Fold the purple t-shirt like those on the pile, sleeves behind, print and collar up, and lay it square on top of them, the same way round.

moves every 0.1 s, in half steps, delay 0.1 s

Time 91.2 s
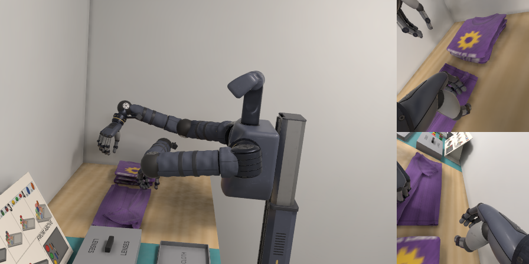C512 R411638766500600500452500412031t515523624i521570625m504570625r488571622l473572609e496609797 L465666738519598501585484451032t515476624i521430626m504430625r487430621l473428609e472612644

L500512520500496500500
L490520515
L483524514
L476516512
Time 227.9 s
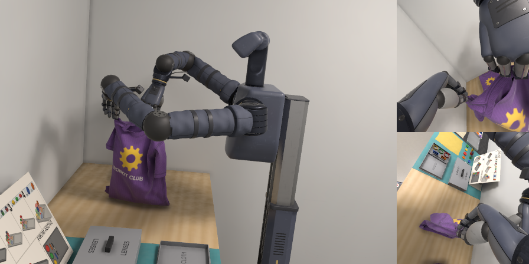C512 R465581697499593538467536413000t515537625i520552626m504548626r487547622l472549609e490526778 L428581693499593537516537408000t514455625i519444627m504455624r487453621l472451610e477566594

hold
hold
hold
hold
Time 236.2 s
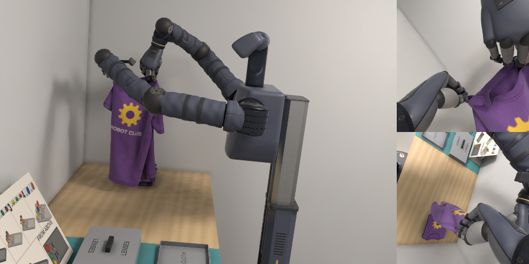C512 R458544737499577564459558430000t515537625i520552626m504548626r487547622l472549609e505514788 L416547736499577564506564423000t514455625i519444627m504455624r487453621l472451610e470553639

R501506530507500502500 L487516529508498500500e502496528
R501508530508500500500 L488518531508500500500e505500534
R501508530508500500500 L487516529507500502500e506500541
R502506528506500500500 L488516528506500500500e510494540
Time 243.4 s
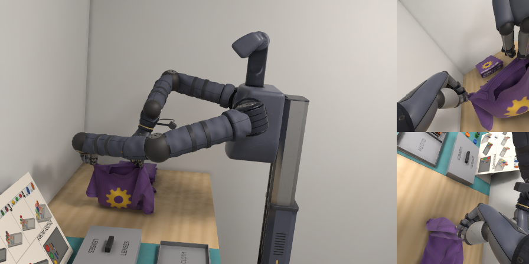C512 R456625679499589545459541418000t515538625i520552626m504548626r487547622l472549609e475547755 L410629682499589546507546411000t514455625i519444627m504455624r487453621l472451610e478586603

R499530467 L499528470494500500500
R501522475496500501500 L499522476494500500500
R500516483496500501500 L502514484
R500510492 L500508489
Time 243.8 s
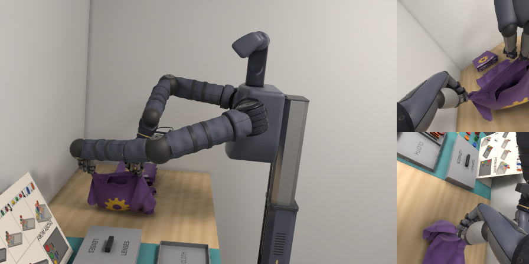C512 R456631672499591542459538417000t515538625i520552626m504548626r487547622l472549609e473552749 L410634675499591542507542409000t514455625i519444627m504455624r487453621l472451610e479587601

R502504496
L500502500
hold
hold
hold
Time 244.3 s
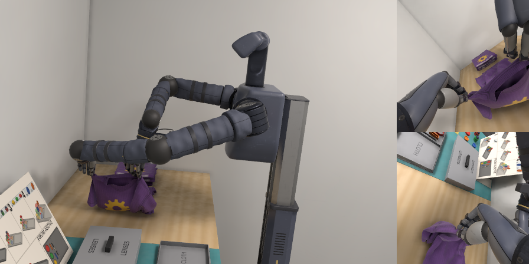C512 R456632671499591541459537417000t515538625i520552626m504548626r487547622l472549609e473553748 L410635674499591541507541409000t514455625i519444627m504455624r487453621l472451610e479587601

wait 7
R500504497499500499500 L500502497
R500508492 L500506492497500500500
R500516483497500500500 L500514483496500498500
R501522475494500500500 L501522475494500500500
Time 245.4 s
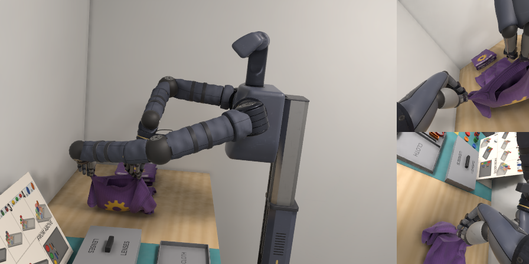C512 R456633670500592540459536416000t515538625i520552626m504548626r487547622l472549609e473554747 L410636673499592540507540409000t514455625i519444627m504455624r487453621l472451610e479587601

R501532466492500500500 L499530467492500500500
R500538459490500501500 L499536462490500498500
R500544459490500501500 L499540462489500500500
R500546459489500500500 L499542462489500500500
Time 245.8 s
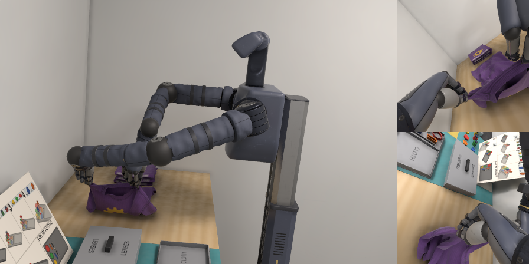C512 R456640662500594535459531414000t515538625i520552626m504548626r487547622l472549609e473560743 L410643666500594535507534406000t514455625i519444627m504455624r487453621l472451610e480588600

R500546459487500498500e502536473 L501542463489502500500
R501546460487500501500 L502542465489502500500
R501546460487500501500 L502544465486500500500
R502548462486500500500e512572492 L501544466486500500500
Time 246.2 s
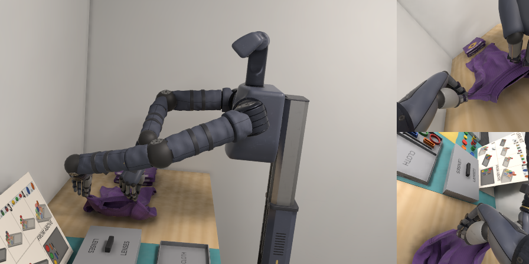C512 R456651653500596526459524412000t515538625i520552626m504548626r487547622l472549609e473568737 L410653657500596527507527404000t514455625i519444627m504455624r487453621l472451610e480590601

R499548465486500500500e518592499 L501544469486500500500
R499552467486500500500e524592496 L501544472486500500500
R501552469484500501500e528586495 L502544473486500500500
R501550469486500502500e533582494 L502544473486500500500
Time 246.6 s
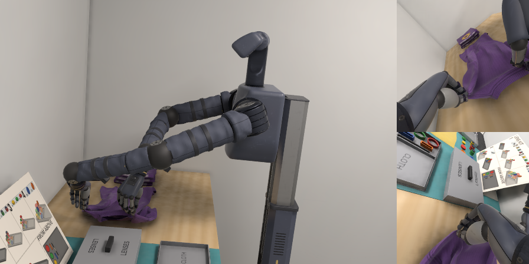C512 R456661645501599517460515410000t515538625i520552626m504548626r487547622l472549609e477585735 L410663650500599516507516402000t514455625i519444627m504455624r487453621l472451610e480592603

R502542473487500501500e533572494 L503538477487500501500
R500534480490500501500e528556495 L502530482490500501500
R500524489493500501500e521540496 L500520489492500500500
R500514492494500500500e516526499 L500512494
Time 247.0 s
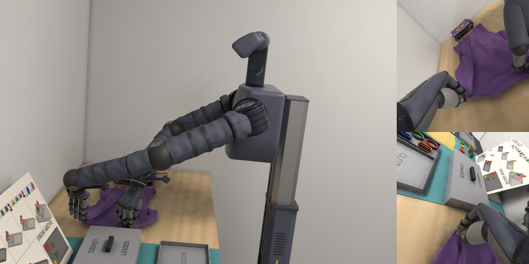C512 R456670639500600508460508409000t515538625i520552626m504548626r487547622l472549609e483600733 L410670645500600508507508401000t514455625i519444627m504455624r487453621l472451610e480594606

hold
R500502500
hold
hold
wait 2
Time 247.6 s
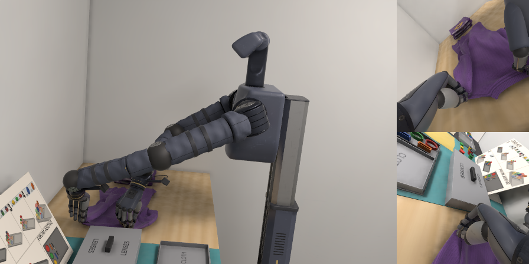C512 R456671639500600507460506409000t515538625i520552626m504548626r487547622l472549609e485603733 L410671645500600507507507400000t514455625i519444627m504455624r487453621l472451610e479594608

L500500500
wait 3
Ri500488495 Lt503480491
Rt502513495i501495498m500501499r500506501l499505501 Lt502489495i501510496m500497500r500494501l499495500
Rt501497499i501511501m500514501r500516501l499512501 Lt501508500i502496499m499484502r499483502l498486501
Rt500486500i500515501m500517500r499522500l499519501 Lt501516500i502487499m500477501r499476502l500480500
Rt500482500i500518499m500521500r500517499l501520500 Lt500523500i501485499m500480502r500482500
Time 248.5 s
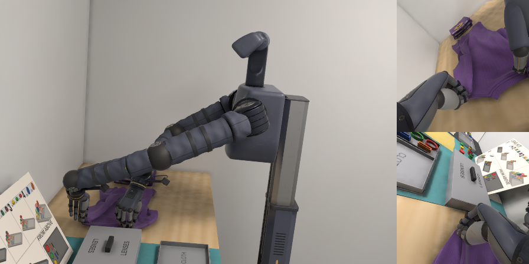C512 R456671639500600507460506409002t516539624i521556626m504555626r487556622l471557610e485603733 L410671645500600507507507400000t515457624i520443626m503447625r486443623l471442610e479594608

Rt499486500i500512499m500512499r501510499l501512499 Li501487499m501488500r501490499
Rt500494500i500506499r501505500l502506499 Lt500510500i500495500m501494500l501494499
Rt500499500l501502499 Lt500503500i500499500r501499499
hold
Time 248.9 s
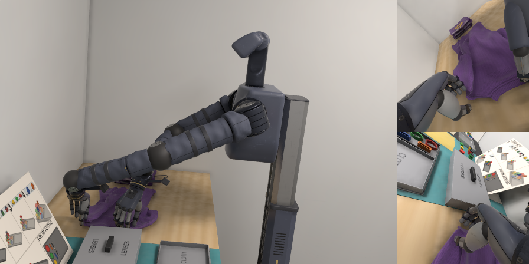C512 R456671639500600507460506409033t515522624i521571625m504570625r488571622l472573610e485603733 L410671645500600507507507400033t515478624i521429626m504430626r487428622l472429609e479594608

hold
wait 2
R500496503 L500496500
R500490503 L500490500500498500500
R500480503 L501480499
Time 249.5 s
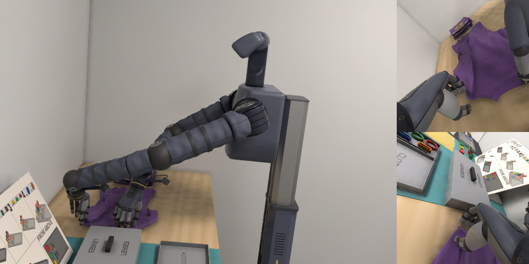C512 R456671639500600507460506409033t515522624i521571625m504570625r487571622l473573609e485603733 L410671645500600507507507400034t515478624i521429626m504429626r488428621l473427609e479594608

R501474504501500501500 L503474500500498500500
R503466506 L503466500500496500500e504476463
R504462510 L503462500500494500500e505474459
R507460519500502500500 L506460500500492500500e510474455
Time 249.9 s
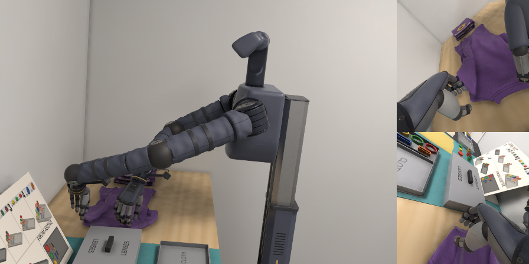C512 R456664640500600507459506409033t515522624i521571625m504571625r487571622l473573609e483600736 L410663645499600506510506401034t515478624i521429626m504429626r488428621l473427609e481589599

R509462530500504500500 L511462503500490500500
R513460546497510500500 L517460503497486500500
R518460560494514500500 L525460506496484498500
R521462574494518500500 L532460511496482498500
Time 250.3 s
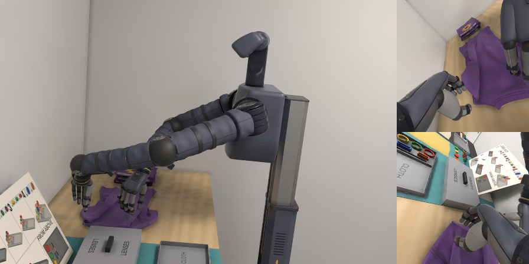C512 R459655649499600505453504412033t515523624i521571625m504571625r487571622l473573609e482598748 L414655645499600505520505402034t515478624i521429626m504429626r488428621l473427609e484583588

R524466583494522500500 L536464512494480500500
R523472585494522500500 L539470512494480500500
R522478587496522498500 L542476512496480498500e516460465
R519488584499522499500 L544486514497482497500e513464473
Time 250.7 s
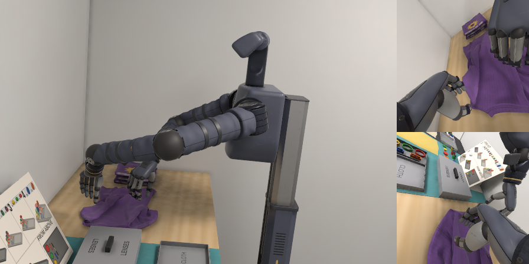C512 R464649667500600500440500420033t515523624i521571625m504571625r487571622l473573609e488599767 L422649648499600500534501406034t515478624i521429626m504429626r488428621l473427609e488575579

R518494580500520500500 L544494514499482499500e513470476
R518500577500518500500 L545500515500482500500e512474480
R515500577501518499500 L546500517500482500500e510470482
R515500577501518499500e535490563 L548498518501484499500
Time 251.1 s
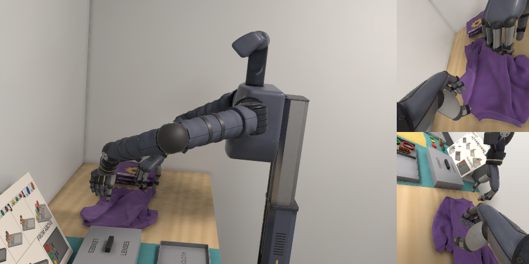C512 R467648682499600500430499429033t515523624i521571625m504571625r487571622l473573609e494599779 L431648650499600500545500411034t515478624i521429626m504429626r488428621l473427609e490570575

R514502578500518500500e541488563 L550500521501484499500
R514502578500520500500e547486563 L553500524500484500500
R514504578501520499500 L557502528499484499500
R514502578501518499500 L559502530500484497500
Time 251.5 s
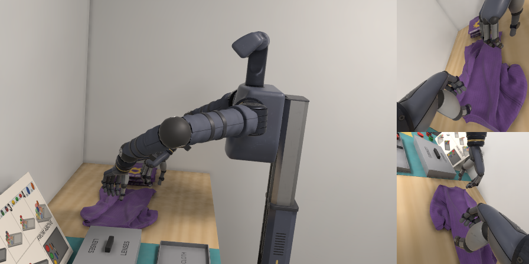C512 R471648699500600500420500440033t515523624i521571625m504571625r487571622l473573609e503597793 L442648655499600500555500417034t515478624i521429626m504429626r488428621l473427609e491566573

R512504580500518500500 L562502530501482499500
R512506580500518500500 L563502531500482500500
R512506580500518500500 L564502533500484500500
R511506581500518500500 L567504536500484500500
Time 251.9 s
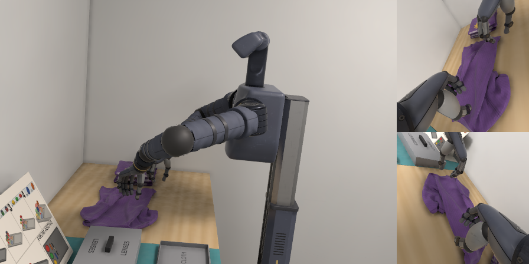C512 R473649716500600500413500451033t515523624i521571625m504571625r487571622l473573609e515593805 L455648661500600500565500424034t515478624i521429626m504429626r488428621l473427609e493571571

R509510579501518499500 L567504536500484500500
R510510574501518499500 L563504534500486500500
R507508565500516500500 L559504532500488500500
R507508557500514500500 L552504528500490500500e490530524
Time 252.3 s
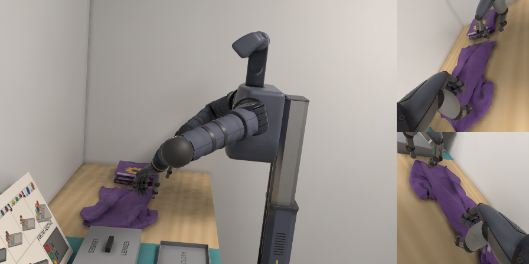C512 R476651733500600500407500463033t515523624i521571625m504571625r487571622l473573609e528586814 L469649669500600500573500432034t515478624i521429626m504429626r488428621l473427609e494580573

R505508548500512500500 L545504524500492500500e490524524
R503508538500508500500 L538504519500494500500
R502506531500506500500 L529504516500496500500
R502504520 L518504510
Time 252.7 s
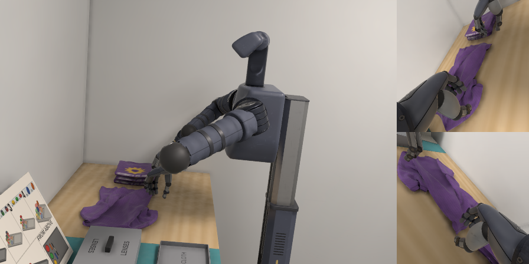C512 R477652742500600500405500470033t515523624i521571625m504571625r487571622l473573609e536581818 L479650674500600500577500436034t515478624i521429626m504429626r488428621l473427609e492586577

R501502513501504499500 L511502506499498499500
hold
hold
R500500500 L500500500
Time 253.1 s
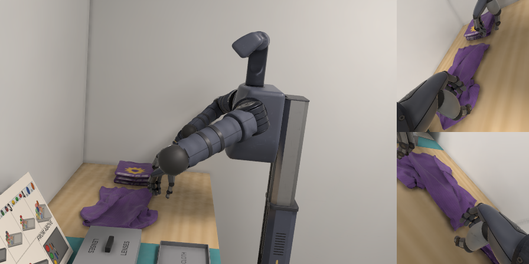C512 R477653745500600500404500473033t515523624i521571625m504571625r487571622l473573609e538579819 L481650675500600500578500437034t515478624i521429626m504429626r488428621l473427609e491588579

hold
R500500500
R497500500 L494500500
R492500500 L487500498
R483500500 L475500499501502501500
R474500502 L462500501501504501500
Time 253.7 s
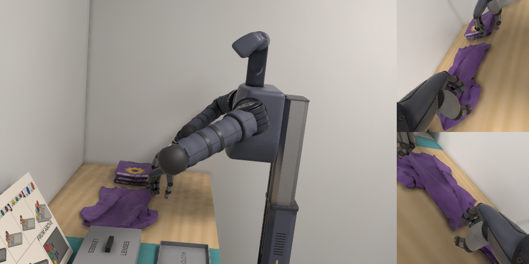C512 R475653745501600500404501473033t515523624i521571625m504571625r487571622l473573609e537580819 L478650675500600500577500437034t515478624i521429626m504429626r488428621l473427609e491587579

R463500502500502503500e480500497 L448500500500506500500
R456502503500504503500 L436502500500506500500
R450504503500504500500 L426502501500506500500e483472508
R446504502500504500500 L421502501500508500500e480468511
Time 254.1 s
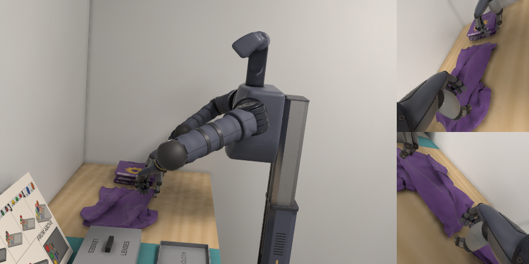C512 R468653746500600500403500474033t515523624i521571625m504571625r487571622l473573609e534580818 L467651675500600500575500434034t515478624i521429626m504429626r488428621l473427609e490585580

R443504502500506500500 L419502500500508500500
R445506503500506500500 L421504501503508500500
R445506503500506500500 L421504501501508501500
R445506503500506503500 L422504502500508500500
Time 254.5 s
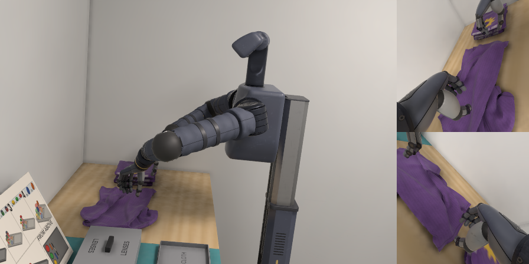C512 R454655746500600500402500479033t515523624i521571625m504571625r487571622l473573609e525584814 L447652675500600500570500429034t515478624i521429626m504429626r488428621l473427609e485578584

R443508502500508503500 L422504502500508500500e475480532
R445510503500508500500 L422508502500508500500e475480535
R442510503500508500500 L422508502501508501500e474486542
R442512503501508501500 L424510504501508501500e478490541
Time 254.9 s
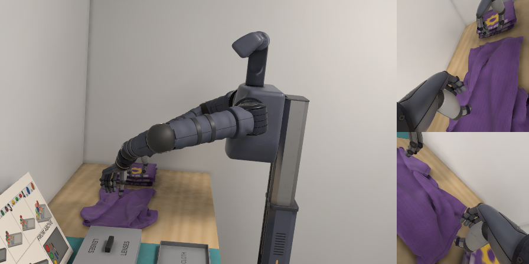C512 R443657747500600500401500483033t515523624i521571625m504571625r487571622l473573609e520587810 L433653676501600500566499425034t515478624i521429626m504429626r488428621l473427609e481575589

R443516502500510500500 L424516504501508501500
R446518502500512500500 L425522505499508501500
R449520502501510501500 L432526504499508501500
R452520502501510501500 L438528504501508501500
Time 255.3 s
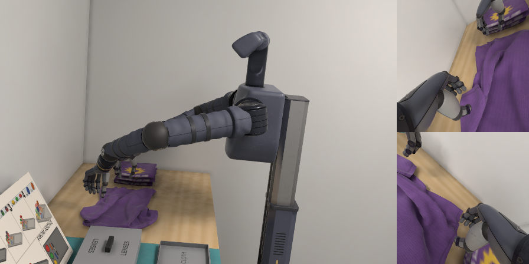C512 R431660747500600500400500491033t515523624i521571625m504571625r487571622l473573609e513590805 L416657677500600500562500421034t515478624i521429626m504429626r488428621l473427609e476576600

R459516500499510501500 L448524503501506501500
R469512499499508501500 L460520502499504501500
R482508501 L474512502499504501500
R489506503501502501500 L486508502
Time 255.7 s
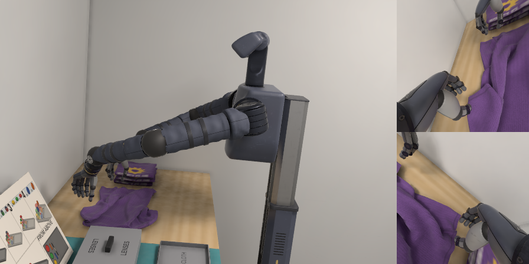C512 R423664748500600500400500497033t515523624i521571625m504571625r487571622l473573609e508593799 L406662678501600500558500419034t515478624i521429626m504429626r488428621l473427609e475584610

hold
R499500499 L499500499
hold
hold
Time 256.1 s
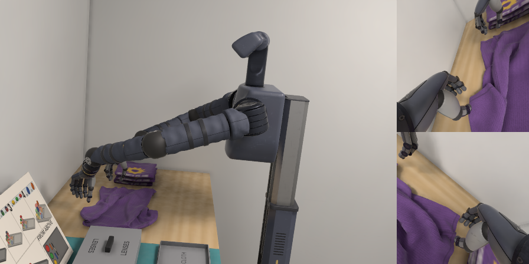C512 R422664748499600500400499497033t515523624i521571625m504571625r487571622l473573609e507594798 L405662678500600500558500418034t515478624i521429626m504429626r488428621l473427609e475586612

R500504500t500503500i500497500m500497500r500497500l500497500 L499504501t500498500i500502500m500501500r500502500l500502500
R501508501t500505500i500498500m500499500 L499510501t500494499i500504499m500502499
R501516501t500503500i500497500m500498500 L499518501t500499500i500501500m500501500
R500520500499502499500t500505499i500498500 L499524501t500499500i500501500m500501500
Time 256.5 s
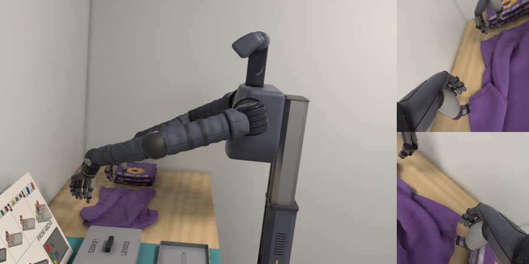C512 R422666748499600500400499498027t515526624i521569625m504569625r487569622l473571609e507595798 L404664678500600500558500418028t515474624i521432625m504430625r488430621l472429609e475587613

R500522497t501510498i500494499m500497500e496504493 L499528501
R500522500t500499500i500499500m500499500e496504493 L497528503
R500522500i500501500e497508494 L497526503
R501524499 L499526501
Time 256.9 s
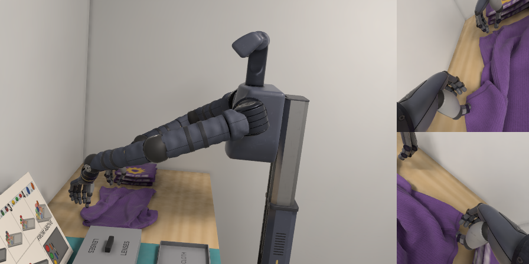C512 R422670748500600500400500498021t516530623i521566625m504567625r488568622l473571609e506596797 L404670679500600500558500418029t515475624i521432625m504431625r488430621l472429609e476590616

R500518500 L499520501
R500510500 L499514501
R500504500
hold
